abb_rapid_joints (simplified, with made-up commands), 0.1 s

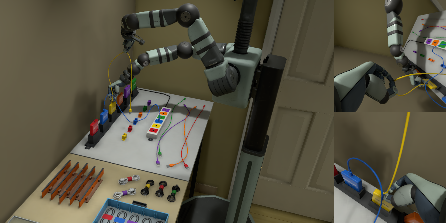R joints 86 -1 67 41 31 -10 -32, 659 61 119, -16 47 -87, 99 12 -12, 0, tips 14 33 104, 14 45 105, 6 38 52, -8 36 47. L joints 148 -1 -7 81 -51 -33 -52, 574 98 409, 33 4 -94, -13 99 0, 0, tips 15 -33 91, 16 -44 92, 6 -38 53, -8 -36 47. Torso joints 769. Base. Camera -150 1527 945, 28 -84 -46, -93 -37 10
T_ROB_R: MoveAbsJ [86.4,-0.6,67.1,40.9,30.8,-10.3,-31.8], v10, fine, tool0;
T_ROB_R: g_MoveTo 0.0;
T_ROB_R: Set_thumb [13.7,32.6,104.4];
T_ROB_R: Set_index [13.8,44.8,104.8];
T_ROB_R: Set_middle [5.6,37.7,52.5];
T_ROB_R: Set_ring [-8.2,35.6,47.3];
T_ROB_L: MoveAbsJ [148.5,-0.9,-7.4,80.6,-51.3,-33.1,-51.7], v10, fine, tool0;
T_ROB_L: g_MoveTo 0.0;
T_ROB_L: Set_thumb [14.6,-33.2,90.6];
T_ROB_L: Set_index [15.9,-44.0,91.6];
T_ROB_L: Set_middle [5.5,-38.2,52.6];
T_ROB_L: Set_ring [-8.5,-35.9,47.2];
Set_torso [769.1];
Set_base [0.0,0.0,0.0];

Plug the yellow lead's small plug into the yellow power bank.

T_ROB_R: MoveAbsJ [86.2,-0.8,67.0,40.8,31.0,-10.4,-31.7], v30, fine, tool0;
T_ROB_R: g_MoveTo 0.1;
T_ROB_R: Set_thumb [16.4,56.9,93.0];
T_ROB_R: Set_index [18.9,22.0,92.3];
T_ROB_R: Set_middle [5.5,37.7,53.2];
T_ROB_R: Set_ring [-8.2,35.7,47.7];
T_ROB_L: Set_thumb [15.5,-40.0,86.6];
T_ROB_L: Set_index [16.9,-37.1,87.6];
T_ROB_L: Set_middle [5.5,-37.4,53.2];
T_ROB_L: Set_ring [-8.4,-35.1,48.0];
Set_base [0.1,0.1,0.0];
